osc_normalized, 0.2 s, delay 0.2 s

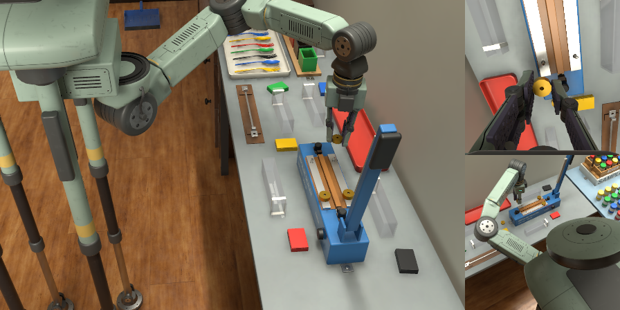R 717 -83 144, 0 -1 -100, -98 21 0, 23. Base. Camera 354 -1019 921, 9 75 -66, 99 -11 1

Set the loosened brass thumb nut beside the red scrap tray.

[0.028, 0.102, 0.002, -0.010, 0.004, -0.652, 0.77, 0.000, 0.000, 0.000]
